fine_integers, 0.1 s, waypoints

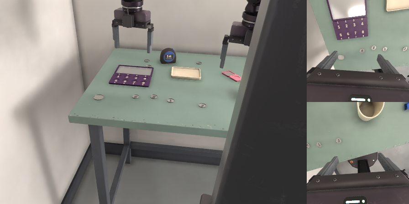R 373 41 176, 0 0 -100, 0 -100 0, 110. L 414 408 170, 0 0 -100, 0 -100 0, 110. Base. Camera -336 87 469, 80 26 -54, 32 -95 3
37340,4118,17632,31393,0,-32,11000,41397,40838,16956,31376,1,-45,11000,0,0,0

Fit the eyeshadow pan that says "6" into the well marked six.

37409,4085,17613,31406,1,-17,11000,38359,39204,11976,31406,-2,-16,6433,49,-29,-1
